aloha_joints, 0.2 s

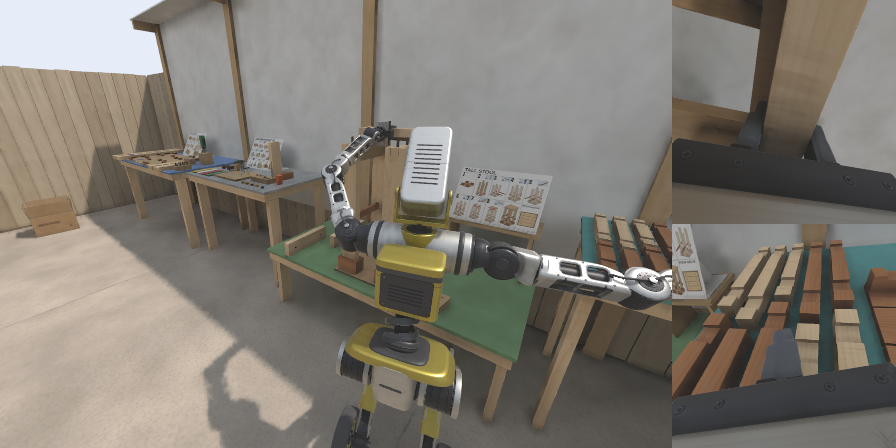R joints -13 84 46 40 -63 67 -65, 390 -768 445, 93 -2 -38, 1 -100 7, 0. L joints 124 36 -94 56 -92 29 -75, 702 247 754, 97 -25 0, 0 0 100, 38. Torso joints 170. Base. Camera -752 -88 870, 84 38 -38, 41 -91 -1
[2.165, 0.621, -1.646, 0.973, -1.612, 0.514, -1.303, 0.34, -0.233, 1.469, 0.809, 0.698, -1.097, 1.168, -1.137, 0.00, 0.170, 0.000, 0.000, 0.000]

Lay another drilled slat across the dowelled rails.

[2.164, 0.630, -1.652, 0.992, -1.629, 0.504, -1.282, 0.25, -0.233, 1.468, 0.813, 0.698, -1.100, 1.169, -1.136, 0.00, 0.170, 0.000, 0.000, 0.000]
